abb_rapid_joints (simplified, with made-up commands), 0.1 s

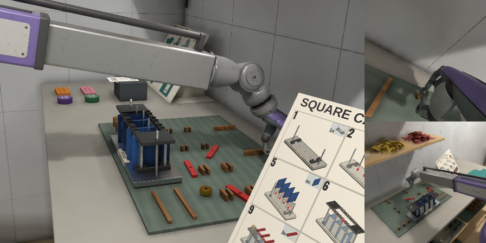R joints 7 79 316 -14 -44 23, 935 -127 839, 0 0 -100, 92 -39 0, 1, tips 18 32 104, 18 63 105, 7 32 74, -8 29 67, -17 30 59. Torso joints 690. Base. Camera 288 -841 1229, 43 84 -32, 90 -44 4
MoveAbsJ [7.1,79.1,316.2,-13.9,-44.0,23.0], v10, fine, tool0;
g_MoveTo 1.1;
Set_thumb [18.2,31.5,104.1];
Set_index [18.4,62.8,105.3];
Set_middle [6.7,32.4,74.1];
Set_ring [-8.0,29.0,66.8];
Set_little [-17.1,30.5,58.7];
Set_torso [690.4];
Set_base [0.0,0.0,0.0];

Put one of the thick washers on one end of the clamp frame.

MoveAbsJ [7.1,79.3,315.2,-13.9,-44.2,23.0], v40, fine, tool0;
g_MoveTo 0.0;
Set_thumb [18.4,33.4,102.8];
Set_index [19.5,57.5,102.8];
Set_middle [6.7,32.3,72.8];
Set_ring [-8.0,29.0,64.5];
Set_little [-16.6,30.5,59.1];
Set_base [0.0,0.1,0.0];
